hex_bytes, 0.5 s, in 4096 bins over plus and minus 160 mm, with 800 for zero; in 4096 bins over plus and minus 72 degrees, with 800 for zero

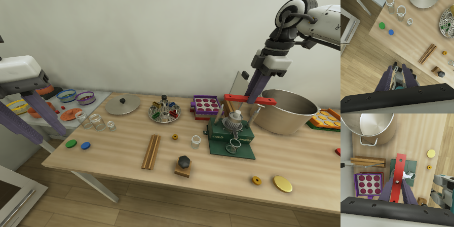R 325 260 392, 1 100 0, -20 1 -98, 30. L -301 224 179, 0 100 0, 82 0 57, 36. Base. Head 0 41. Camera 501, 0 66 75, 100 0 0

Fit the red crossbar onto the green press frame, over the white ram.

70F86E8088027F67ADD4E800800800800800800B84800800800800800
